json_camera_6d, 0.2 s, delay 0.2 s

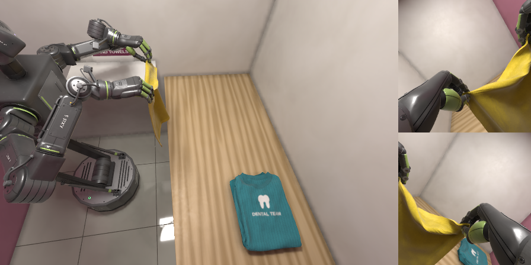R -200 -141 713, 42 29 86, 82 -53 -22, 0, tips 14 50 120, 22 58 126, 3 56 124, -13 51 122, -28 53 109. L -239 -330 852, 48 56 68, -87 25 42, 0, tips 18 -45 122, 22 -58 126, 3 -53 124, -12 -50 121, -28 -51 109. Base. Camera 1020, 7 -56 -82
{"right": {"position": [-0.200, -0.141, 0.713], "rotation": [-0.391, -0.798, 0.458, 0.819, -0.529, -0.222], "gripper": 0.000, "thumb": [0.014, 0.050, 0.120], "index": [0.022, 0.058, 0.126], "middle": [0.003, 0.056, 0.124], "ring": [-0.013, 0.051, 0.122], "little": [-0.028, 0.053, 0.109]}, "left": {"position": [-0.239, -0.330, 0.852], "rotation": [-0.068, 0.793, -0.605, -0.874, 0.246, 0.420], "gripper": 0.000, "thumb": [0.018, -0.045, 0.122], "index": [0.022, -0.058, 0.126], "middle": [0.003, -0.053, 0.124], "ring": [-0.012, -0.050, 0.121], "little": [-0.028, -0.051, 0.109]}, "base": [0.000, 0.000, 0.000]}

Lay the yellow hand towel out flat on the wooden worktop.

{"right": {"position": [-0.212, -0.110, 0.756], "rotation": [-0.380, -0.805, 0.456, 0.856, -0.492, -0.156], "gripper": 0.000, "thumb": [0.021, 0.078, 0.102], "index": [0.020, 0.033, 0.114], "middle": [0.005, 0.045, 0.119], "ring": [-0.013, 0.052, 0.122], "little": [-0.028, 0.054, 0.109]}, "left": {"position": [-0.249, -0.300, 0.903], "rotation": [-0.072, 0.791, -0.608, -0.909, 0.199, 0.367], "gripper": 0.000, "thumb": [0.021, -0.080, 0.100], "index": [0.019, -0.031, 0.113], "middle": [0.005, -0.043, 0.119], "ring": [-0.012, -0.049, 0.122], "little": [-0.028, -0.051, 0.109]}, "base": [0.000, 0.000, 0.000]}
